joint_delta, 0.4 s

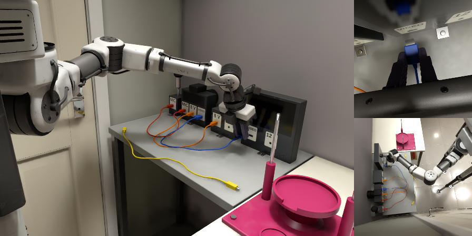R joints -28 98 99 94 -77 -66 -56, 844 -186 62, 39 -9 -91, -25 -97 -1, 20. Torso joints 680. Base. Camera 1 -508 443, 77 54 -35, 58 -82 2

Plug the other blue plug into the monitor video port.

R514492502481501502507480 B500500500
